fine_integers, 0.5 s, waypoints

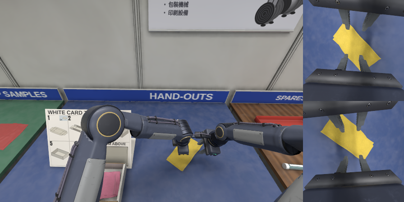R 494 -257 875, 31 19 -93, 95 -2 31, 35. L 496 -161 874, 30 -18 -94, -95 2 -30, 34. Base. Camera 60 -2 1511, 80 0 -61, 0 -100 0
49426,-25652,87484,21148,21323,5490,3488,49582,-16140,87433,-20768,21765,-5246,3443,0,0,0

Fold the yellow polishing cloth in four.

49198,-22525,87293,27520,16008,4898,3702,52866,-16356,87229,-16455,29156,-3717,3696,-1,-2,1
